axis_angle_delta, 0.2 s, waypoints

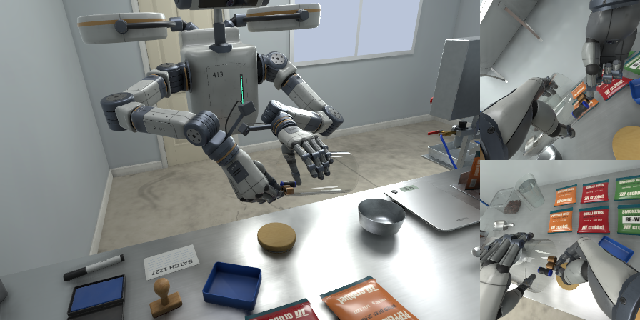R 527 -7 176, -29 73 -62, 90 -1 -43, 0, tips 16 47 121, 15 61 126, 7 44 70, -10 41 62, -21 40 56. L 530 63 191, 57 8 -82, -82 5 -56, 94, tips 16 3 124, 19 -109 119, 4 -103 126, -12 -103 123, -28 -105 101. Camera 1068 -239 526, -88 24 -42, 29 96 -6

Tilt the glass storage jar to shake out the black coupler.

right gripper: 0.1; thumb: 0.1 0.6 -0.3; index: 0.4 -1.9 -0.8; middle: 0.0 0.0 -0.3; ring: 0.0 0.0 -0.2; little: 0.0 0.0 -0.2
left position: -0.1 0.0 0.2; rotation: 0.90 0.43 0.07 1.1; gripper: 7.8; thumb: 0.0 -3.1 0.1; index: 0.2 0.5 0.2; middle: 0.0 2.3 0.0; ring: 0.0 0.3 0.1
